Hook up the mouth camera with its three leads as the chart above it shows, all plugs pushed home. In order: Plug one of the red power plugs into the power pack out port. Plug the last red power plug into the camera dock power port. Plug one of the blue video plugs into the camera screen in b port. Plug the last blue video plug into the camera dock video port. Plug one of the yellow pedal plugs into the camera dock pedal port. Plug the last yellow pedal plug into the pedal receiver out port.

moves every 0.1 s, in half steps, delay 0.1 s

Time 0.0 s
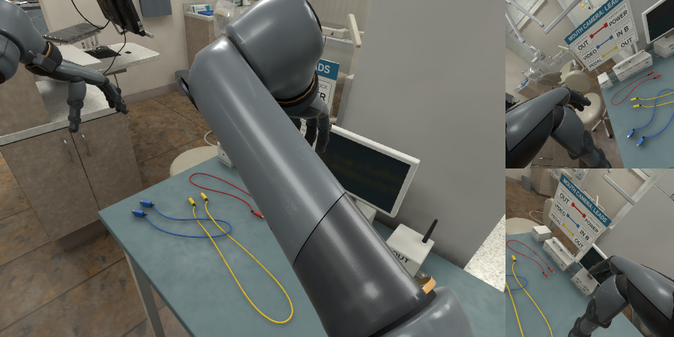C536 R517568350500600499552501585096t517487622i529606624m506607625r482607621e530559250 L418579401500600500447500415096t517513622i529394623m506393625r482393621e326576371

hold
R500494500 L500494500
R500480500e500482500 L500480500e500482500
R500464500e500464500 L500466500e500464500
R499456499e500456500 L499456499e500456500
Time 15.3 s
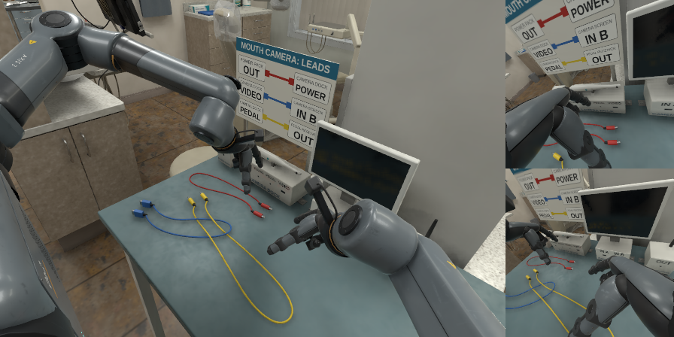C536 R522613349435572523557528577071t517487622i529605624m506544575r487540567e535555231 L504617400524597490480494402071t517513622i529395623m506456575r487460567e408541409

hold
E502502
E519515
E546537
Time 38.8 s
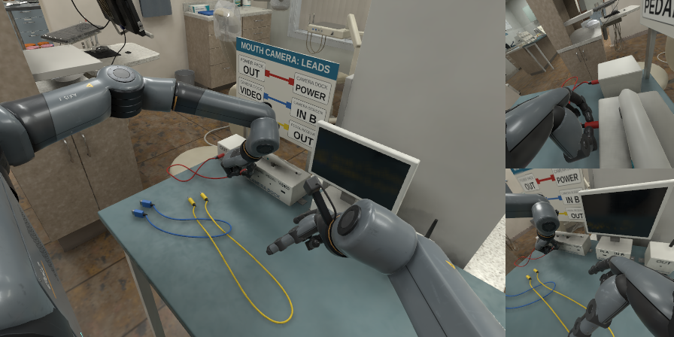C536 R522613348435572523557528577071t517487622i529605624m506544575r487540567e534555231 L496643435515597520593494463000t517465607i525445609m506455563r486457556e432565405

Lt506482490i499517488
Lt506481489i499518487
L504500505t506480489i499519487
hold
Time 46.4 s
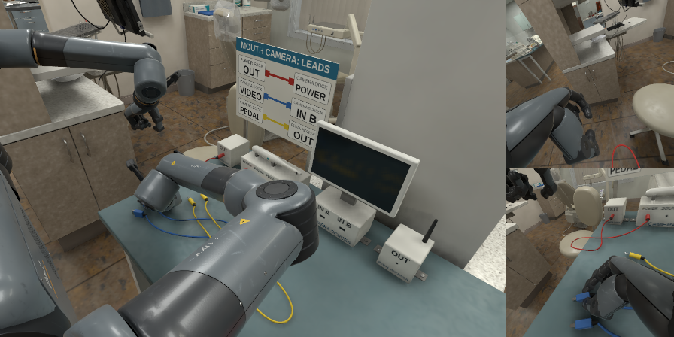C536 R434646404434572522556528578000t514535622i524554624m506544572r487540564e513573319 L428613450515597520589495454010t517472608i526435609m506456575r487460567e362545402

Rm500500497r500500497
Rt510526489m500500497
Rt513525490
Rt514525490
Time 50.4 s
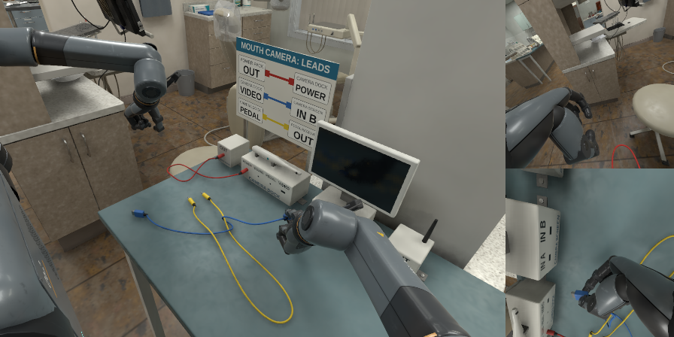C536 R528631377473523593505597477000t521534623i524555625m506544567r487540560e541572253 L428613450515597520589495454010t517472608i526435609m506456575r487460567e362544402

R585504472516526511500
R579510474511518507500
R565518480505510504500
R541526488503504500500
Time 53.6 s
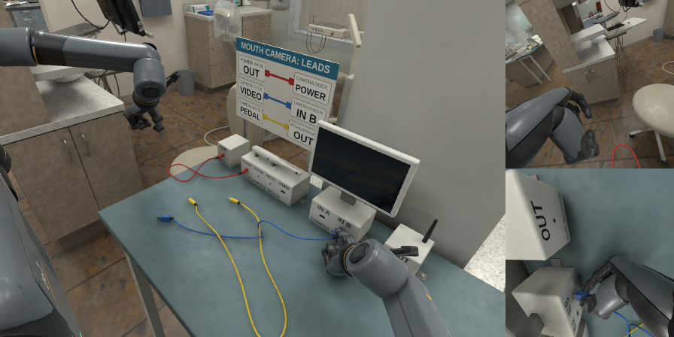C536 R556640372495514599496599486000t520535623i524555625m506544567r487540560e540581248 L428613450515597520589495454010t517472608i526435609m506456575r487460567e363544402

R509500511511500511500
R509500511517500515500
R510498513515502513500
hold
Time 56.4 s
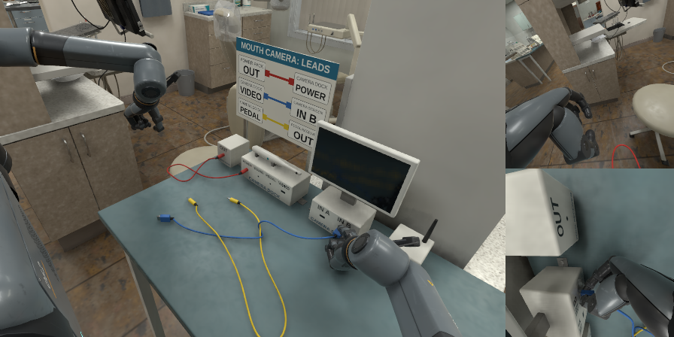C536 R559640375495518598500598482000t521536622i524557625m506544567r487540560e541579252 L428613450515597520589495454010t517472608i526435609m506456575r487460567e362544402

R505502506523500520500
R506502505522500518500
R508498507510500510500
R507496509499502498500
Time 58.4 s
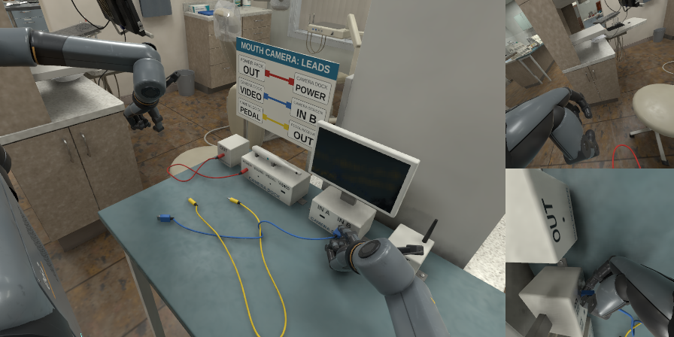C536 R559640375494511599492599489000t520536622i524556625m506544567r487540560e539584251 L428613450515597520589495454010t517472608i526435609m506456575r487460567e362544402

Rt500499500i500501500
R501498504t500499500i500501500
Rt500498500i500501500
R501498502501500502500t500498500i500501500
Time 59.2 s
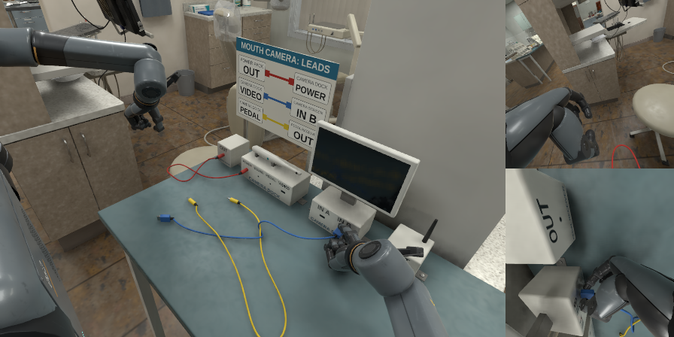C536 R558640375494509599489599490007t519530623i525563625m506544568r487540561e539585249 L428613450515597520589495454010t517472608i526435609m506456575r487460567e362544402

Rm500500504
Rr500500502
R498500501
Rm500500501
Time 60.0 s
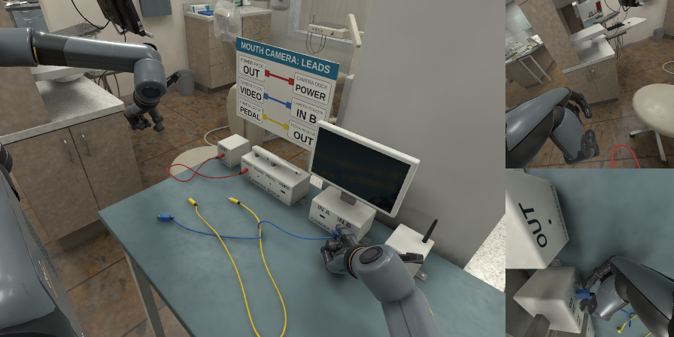C536 R557640374495507600485599492005t517531624i525562625m506544575r487540566e538586247 L428613450515597520589495454010t517472608i526435609m506456575r487460567e362544402

Rt499505500i499496500
R499500498i499496500
Rt500505498i499495498
Rt502515494i499485493m500500497r500500498
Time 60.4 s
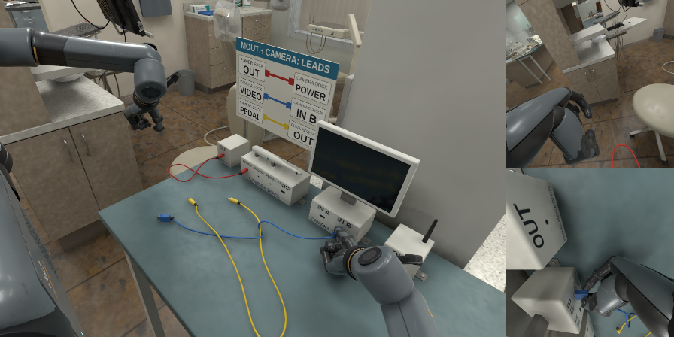C536 R557640373495507600485599492000t517535624i525559625m506544575r487540566e538586247 L428613450515597520589495454010t517472608i526435609m506456575r487460567e362544402

Rt503525489i498476488r500500497
Rt504527488i498475487m500500497
Ri498475487m500500497r500500497
Rm500500497r500500497
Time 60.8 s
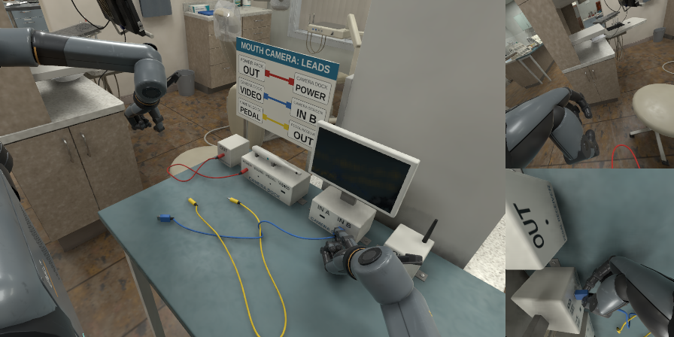C536 R557640373495507600485599492000t516537623i524557624m506544572r487540564e538586247 L428613450515597520589495454010t517472608i526435609m506456575r487460567e362544402

Rm500500497
Rt507525489m500500497r500500498
hold
Rt508525489m500500499
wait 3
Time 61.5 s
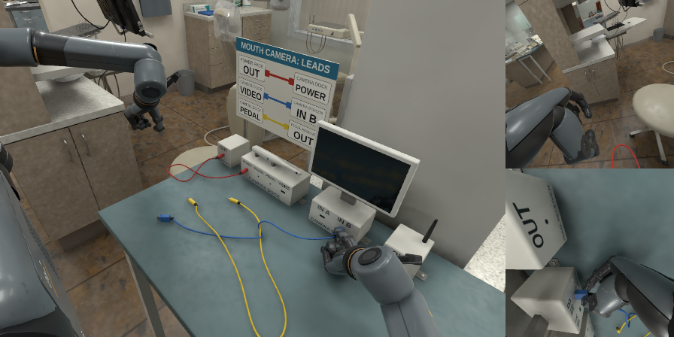C536 R557640373495507600485599492000t518537623i524557624m506544567r487540560e538586247 L428613450515597520589495454010t517472608i526435609m506456575r487460567e362544402

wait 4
R500500500t505526489
hold
R501500502t505526489
R504500505
R506498505t506525489
R508498507t507525489
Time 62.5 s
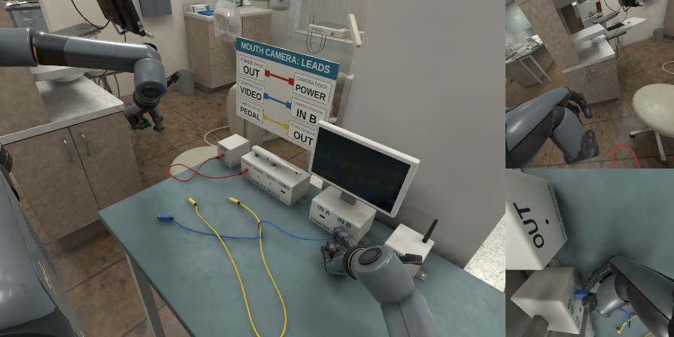C536 R557640374495507600484598492000t516538623i524557624m506544567r487540560e538586247 L428613450515597520589495454010t517472608i526435609m506456575r487460567e362544402

R509498508
R510498510
R511498511
R514498512
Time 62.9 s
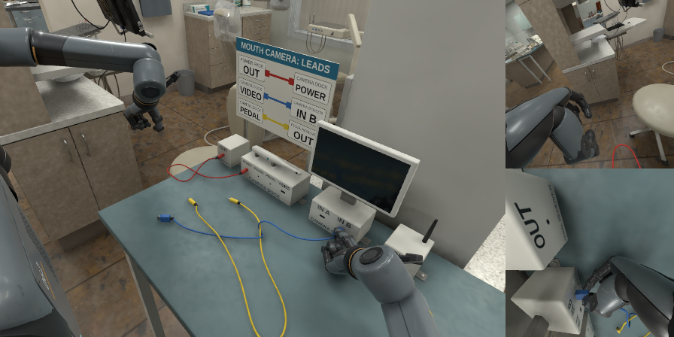C536 R557640374495507600484598492000t516538623i524557624m506544567r487540560e538587248 L428613450516597520589495454010t517472608i526435609m506456575r487460567e363544402

R517498515
hold
R515498516
R515498516
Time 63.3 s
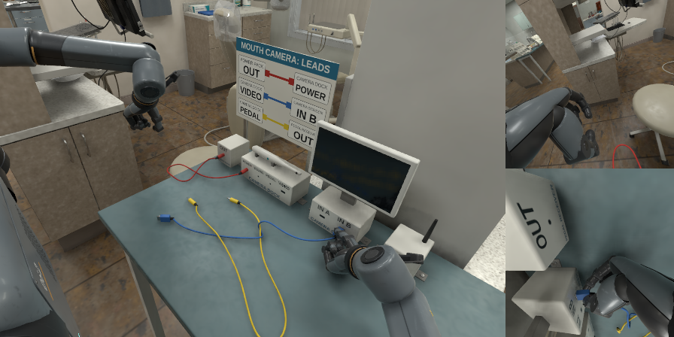C536 R557640374494507600484598492000t515539622i524558624m506544567r487540560e538587248 L428613449516597520589495454010t517472608i526435609m506456575r487460567e363544402

R511498511
R509498508
R504498505
R501498502
hold
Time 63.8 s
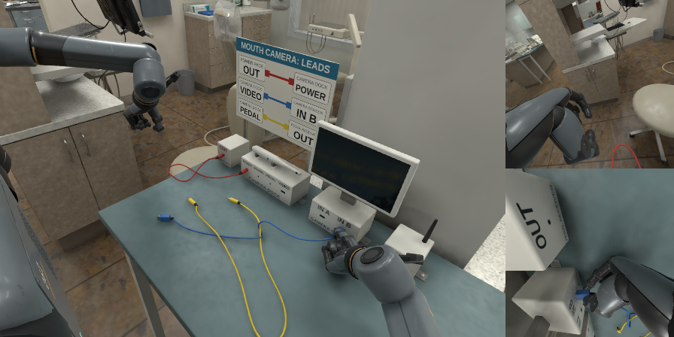C536 R557640374495507600484598492000t515539622i524558624m506544567r487540560e538587248 L428613450515597520589495454010t517472608i526435609m506456575r487460567e362544402

hold
hold
R504498505499500506500
R504496505498500514500
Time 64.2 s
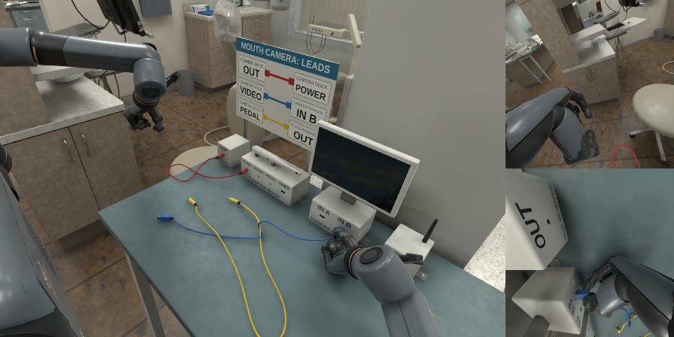C536 R557640374495507600484598492000t516538623i524558624m506544567r487540560e538587248 L428613450515597520589495454010t517472608i526435609m506456575r487460567e362544402

R504496505498500517500
R504496505498500517500
R505494504499500511500
R505496506499500506500
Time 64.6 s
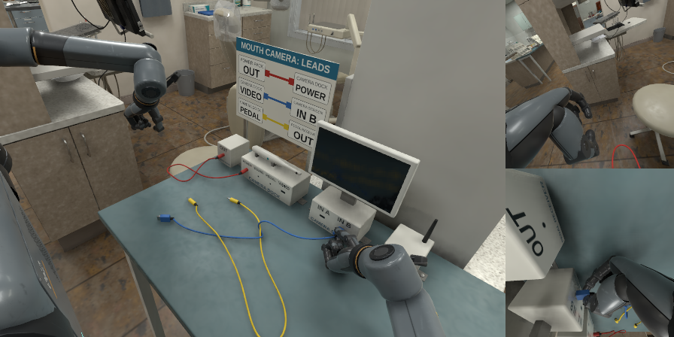C536 R557640374494508599473596490000t515539622i524557624m506544567r487540560e538588249 L428613450515597520589495454010t517472608i526435609m506456575r487460567e362544402

R506496508498502501500
R508496507498502501500
R508496507
hold
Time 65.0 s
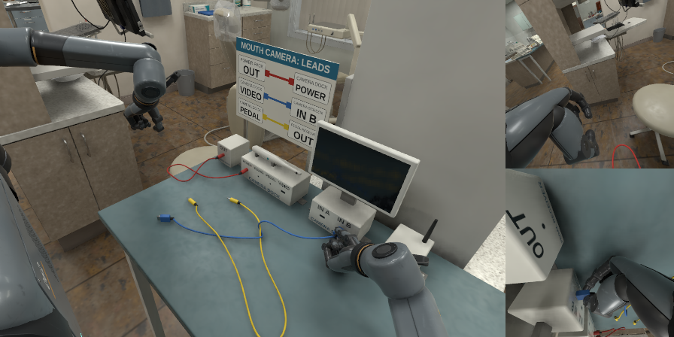C536 R557640374494510599469594489000t514539622i524557624m506544567r487540560e538588250 L428613450515597520589495454010t517472608i526435609m506456575r487460567e362544402

hold
R509494508500500500500
R510494510498500501500
R511494511
R513494513500502500500
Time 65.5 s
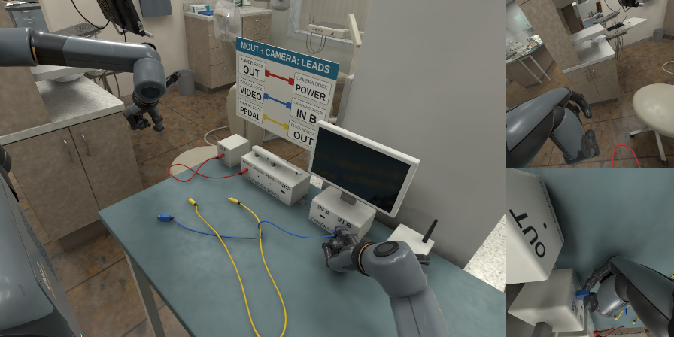C536 R558639374493511599468594488000t514539622i524558624m506544567r487540560e539587250 L428613450515597520589495454010t517472608i526435609m506456575r487460567e362544402

R513492513498502501500
R515492516
R518492517500502500500
R519494515500502500500
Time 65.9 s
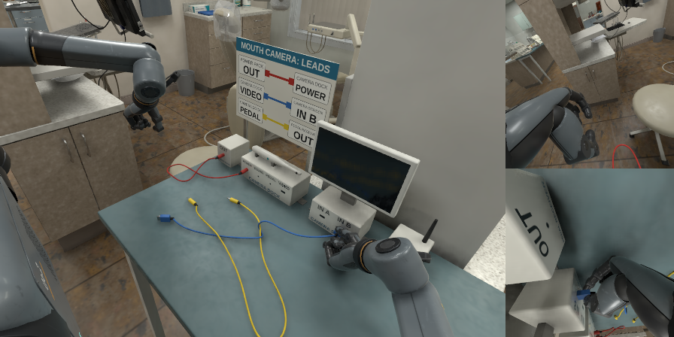C536 R558639374493512599467593486000t514540622i524558624m506544567r487540560e539587252 L428613450516597520589495454010t517472608i526435609m506456575r487460567e363544402

R519494518500502500500
R519496518
R519494518502502499500
hold
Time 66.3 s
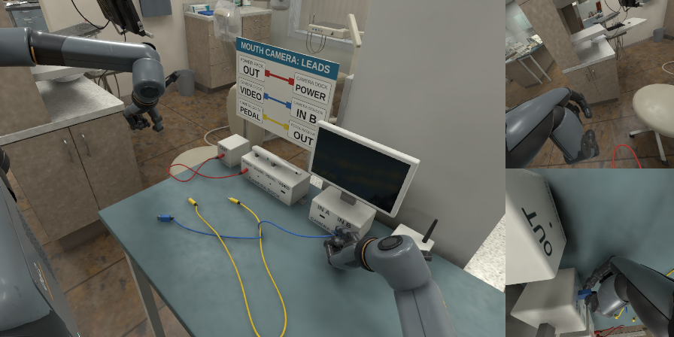C536 R559639375492514599466593485000t513541621i525559624m506544567r487540560e539587253 L428613449516597520589495454010t517472608i526435609m506456575r487460567e362544402

R513496513
R507496509505502496500
R504498505505502494500
R498498501505502494500
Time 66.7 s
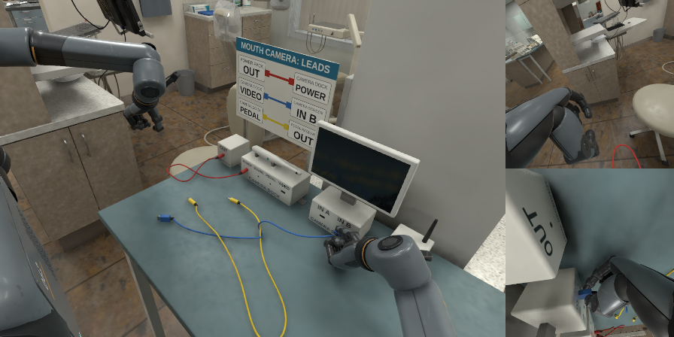C536 R559639375493513599466593485000t513541621i525559624m506544567r487540560e539587252 L428613450516597520589495454010t517472608i526435609m506456575r487460567e362544402

R498498501
hold
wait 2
Lt500503504i500496506
Lt499513512i501484514
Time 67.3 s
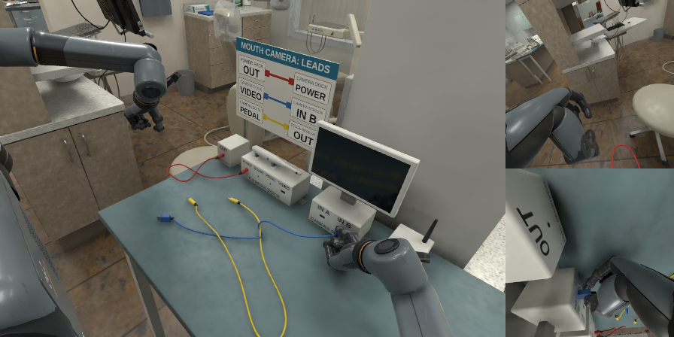C536 R558639375494511599468594487000t514540622i525559624m506544567r487540560e539587251 L428613450515597520589495454010t517472608i526435609m506456575r487460567e362544402

Lt500529515i503469515
Lt501533510i503469508
Lt501526503i502477500
R501498502 Li501489498
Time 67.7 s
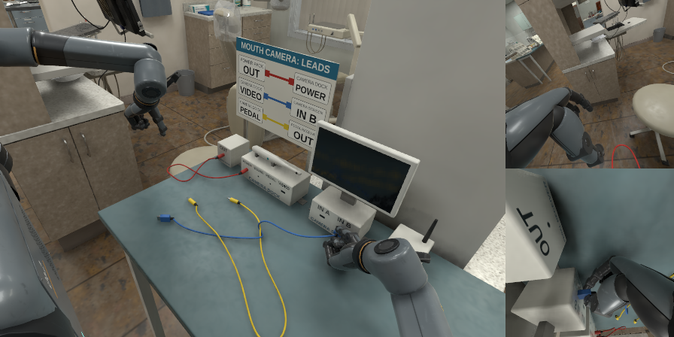C536 R558639375494511599468594487000t514540622i525559625m506544567r487540560e539587251 L428613450515597520589495454041t516492622i527411625m506456575r487460567e362544402

Lt500507499
hold
hold
hold
Rt507517493i498480491 L513506477500492497500t500497501i499507502
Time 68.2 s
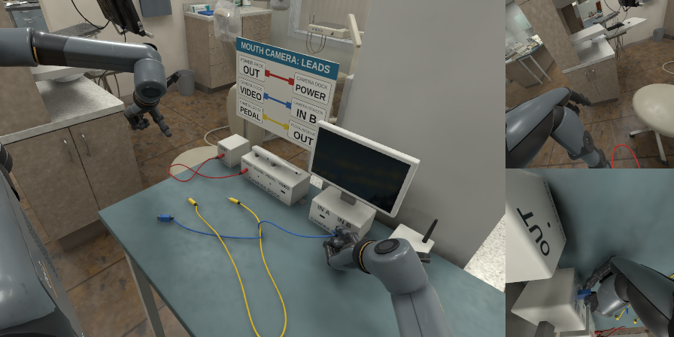C536 R558639375494511599468594487000t514540622i525559625m506544567r487540560e539587251 L428613450515597520589495454071t517513622i529394624m506456575r487460567e362544402

Rt502506498i499493497 L526512455502482496500t500492502i499513502
Rt500499500i500501500 L531514446505470496500t500489502i499515501
R502498499t500498500i500501500 L531516446505458494500t500490501i499511500
R503498488t501498500i500501500 L527514454505450494500t500488500i499509499
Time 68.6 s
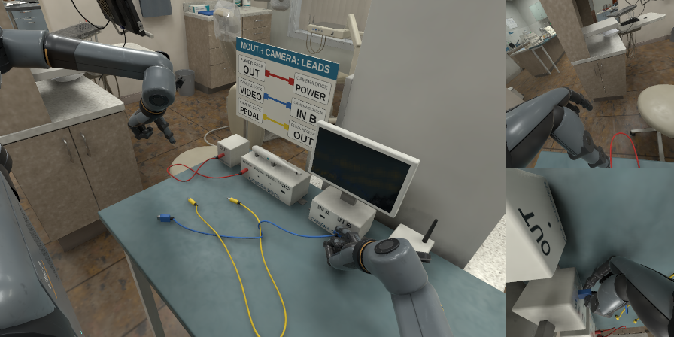C536 R558639375494511599468594488000t513540622i525561625m506544567r487540560e539587251 L434615441514596525595493470054t517504624i528409625m506456575r487460567e368544405

R502496470t500497500i500501500 L525512458508448494500t500490500i499510500
R504484449t500492501i500504500m500500501r500500501 L523512457508448494500t500490500i499511500
R504466436t501491501i500505499m500500504r500500504 L522510460509446495500t500490500i499512500
R489442433t502493501i500503499m500500506r500500505 L520508464509446495500t500491500i499512500
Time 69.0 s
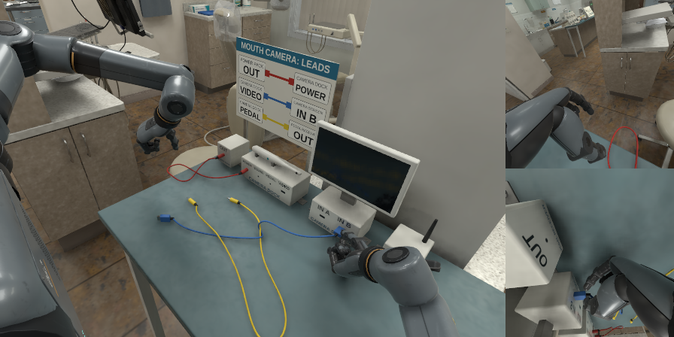C536 R559636367494511599469594488003t514534622i525564625m506544568r487540561e538585245 L439618432507593535599489509036t517492624i526421625m506456575r487460567e379546409

R474424440t503496501i500499500r500500504e487438434 L520510467510448497500t500492500i499512500
R465432451t502498501i500499501m500500504r500500503e486442445 L520510470510446497500t500492500i500506500
R465450464e485458458 L520510470510446500500t500492500i500504500
R478476479t500499500e493478478 L520508470510446500500t500490500
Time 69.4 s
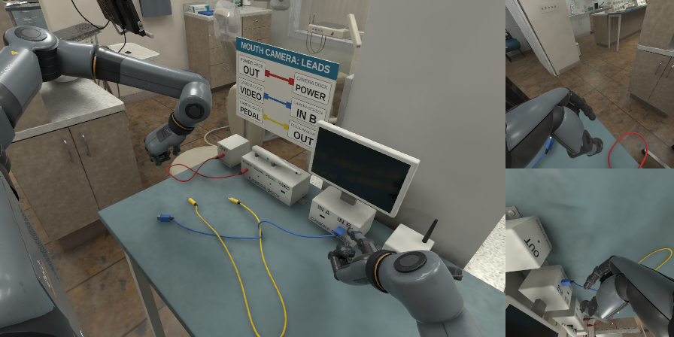C536 R554622354494511599469594488010t516528624i525565625m506544574r487540566e535573231 L443620424492590543587485547020t517481624i525433625m506456575r487460567e389548412

L521508471510448500500t500496499i499507498m500500499
L522510473510448503500i500501500m500499500e532510503
R500498503 L522510473508446504500t500497499i500502499m500499500
L521508471509446505500t500488498i499508498m500500498r500500498
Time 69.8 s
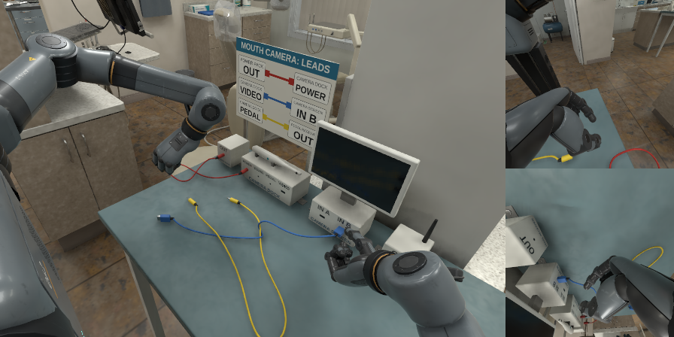C536 R552620353494511599469594488010t516528623i525566625m506544575r487540566e534570228 L446622419475586544566482573012t517475623i525438624m506456574r487460567e396552413

L520510470509446505500t499499500i500498500m500501500r500500501
R500500500 L521510471508448507500t500499500i500501500r500500501
L521510471506448508500t500504501i501494501r500500501
L522510470506446508500i500497501
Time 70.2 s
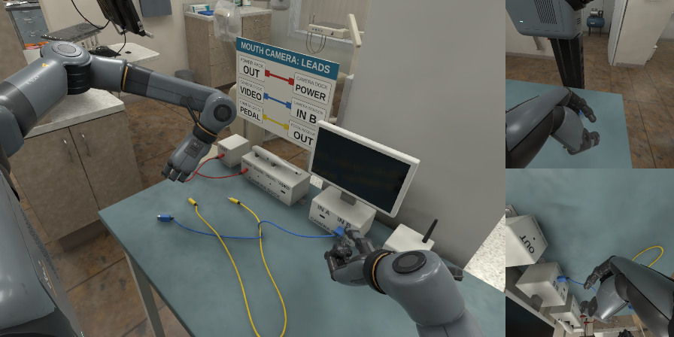C536 R552620353494511599469594488010t516528623i525566625m506544575r487540566e534570228 L450623412454582535532479592007t517471623i525438624m506456574r487460567e402556413

L522510470506446508500
L524512466503448508500
L526514462503448508500
L527520459503454508500
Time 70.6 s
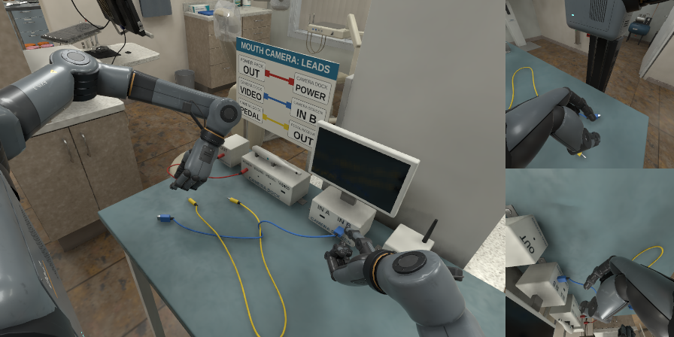C536 R552620353494511599469594488010t516528623i525566625m506544575r487540566e534570228 L456626403437576513490475596010t517473623i525435625m506457575r487460567e405560414

L527526459501462507500
L517540469501476504500
L508548484501488502500
L502532493
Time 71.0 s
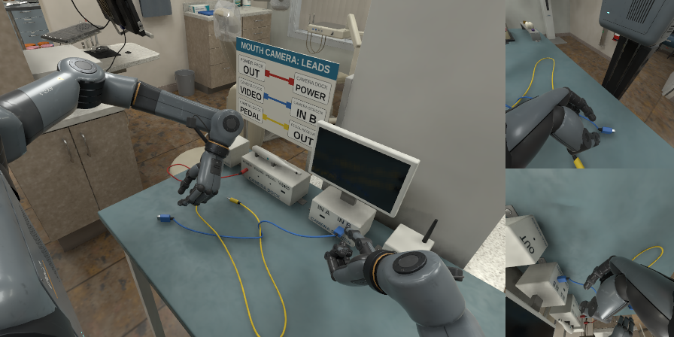C536 R552620353494511599468594488010t516528623i525566625m506544575r487540566e534570228 L460633395431573498468472591010t517473623i525435625m506457575r487460567e407564414

L502512499
hold
hold
Re499500498 L478506494e484492502
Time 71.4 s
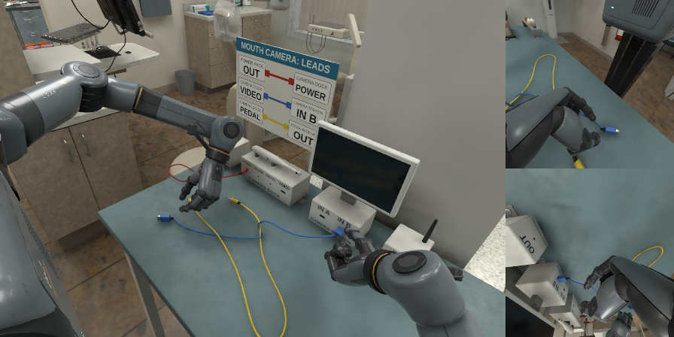C536 R552620353494511599469594488010t516528623i525566625m506544575r487540566e534570228 L461636394431573498467472590010t517473623i525435625m506457575r487460567e408566414

L459514489498500501500e468488504
L452524487e465498504
L456530489498500501500
L472532494
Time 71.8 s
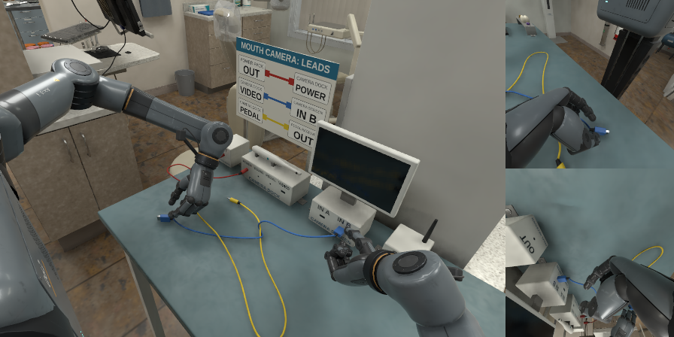C536 R552620353494511599468594488010t516528623i525566625m506544575r487540566e534570228 L453639392431572497468473591010t517473623i525435625m506457575r487460567e402565414

L490530497
L499526498
L500518500
L498510501
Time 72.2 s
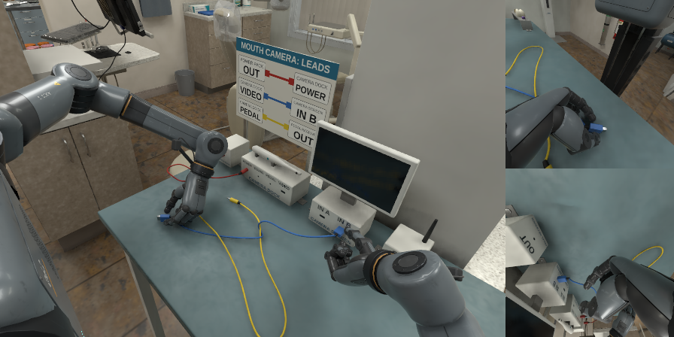C536 R552620353494511599468594488010t516528623i525566625m506544575r487540566e534570228 L450646391431572497468473591010t517473623i525435625m506457575r487460567e401568414

hold
hold
hold
Lt500495500i500505500
L500500500
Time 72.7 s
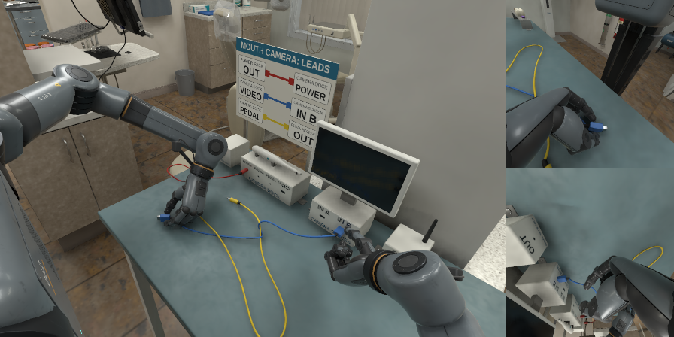C536 R552620353494511599468594488010t516528623i525566625m506544575r487540566e534570228 L450647391431572497468473591010t517472623i525436625m506457575r487460567e401568414

Lt500495500i500506500
Lt500496500i500506500
Lt500496500i500506500
Lt500496500
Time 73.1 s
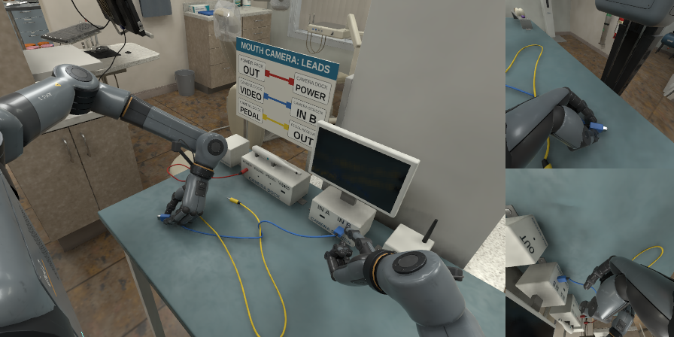C536 R552620353494511599468594488010t516528623i525566625m506544575r487540566e534570228 L450647392431572497468473591001t517467623i525441625m506457575r487460567e401568414

Lt501490497i499512495m500500499r500500499
Lt502479492i498523489m500500497r500500497
Lt504470487i498530484
Lm500500497r500500497
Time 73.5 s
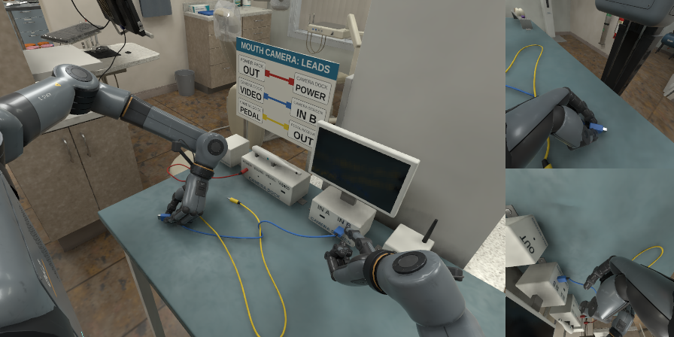C536 R552620353494511599468594488010t516528623i525566625m506544575r487540566e534570228 L450647392431572497468473591000t515465623i524445625m506457573r487460565e401568414

Lt505472488m500500497r500500497
Lm500500497r500500497
Lm500500497r500500497
hold
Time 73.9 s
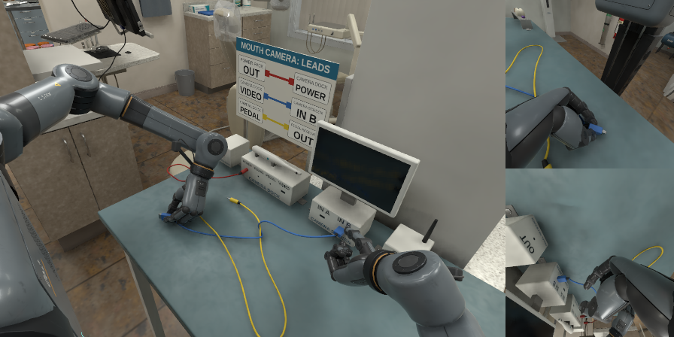C536 R552620353494511599469594488010t516528623i525566625m506544575r487540566e534570228 L450646391431572497468473591000t512464623i524447625m506457569r487460561e401568414

Lm500500497r500500497
Lt515473489
hold
hold
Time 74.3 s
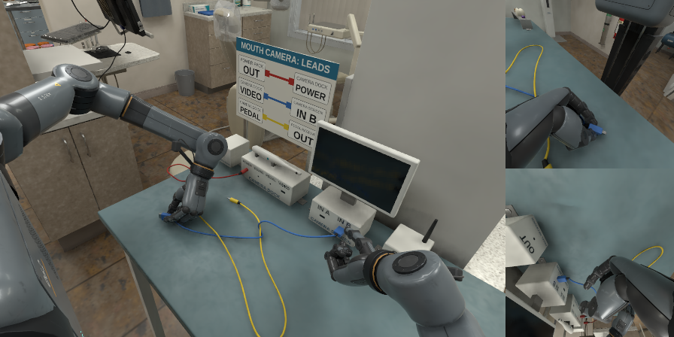C536 R552620353494511599469594488010t516528623i525566625m506544575r487540566e534570228 L450646391431572497468473591000t512464623i524447624m506456566r487460558e401568414

Lt513472488
hold
Lt509471488
hold
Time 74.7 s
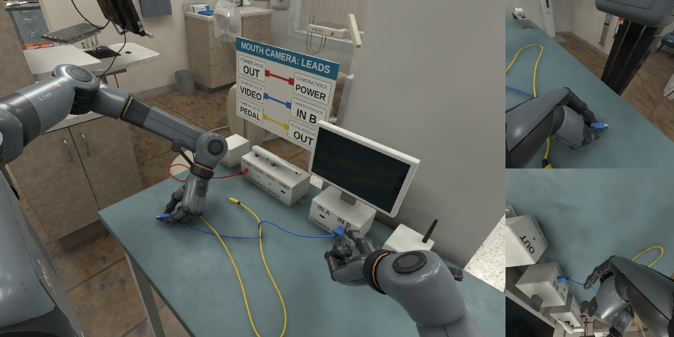C536 R552620353494511599468594488010t516528623i525566625m506544575r487540566e534570228 L450647391431572497468473591000t520466624i524446625m506457566r487460558e401568414

hold
hold
hold
L500488500
L502476499
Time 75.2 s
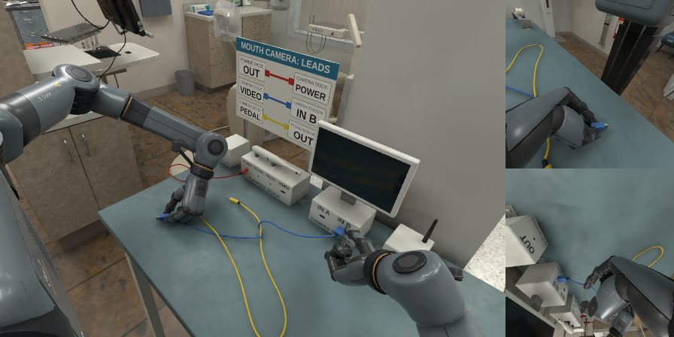C536 R552620353494511599468594488010t516528623i525566625m506544575r487540566e534570228 L450646391431572497468473591000t521467624i524446625m506457566r487460558e401568414

L507462499500502500500
L514452502503506500500
L528456504507516499500
L540466502512526499500
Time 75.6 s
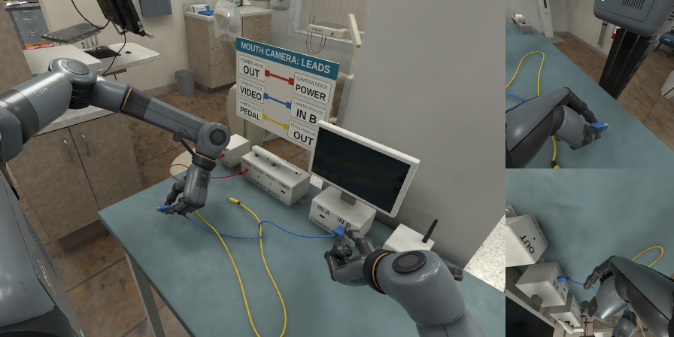C536 R552620353494511599469594488010t516528623i525566625m506544575r487540566e534570228 L451639392431572499469472591000t521467624i524446625m506457566r487460558e401565414

L544476501515536496500
L543484500516544495500
L540488499519548493500
L534490499520548490500
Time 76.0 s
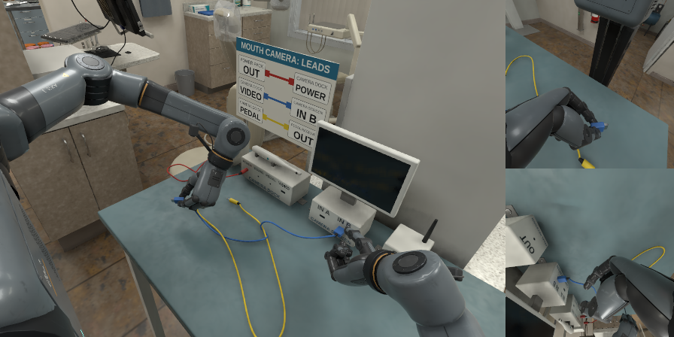C536 R552620353494511599468594488010t516528623i525566625m506544575r487540566e534570228 L462633393438573528497462592000t521467624i524446625m506457566r487460558e412561412

L530492500519548488500
L527496499519550488500
L526496500517548487500
L526496500515548486500
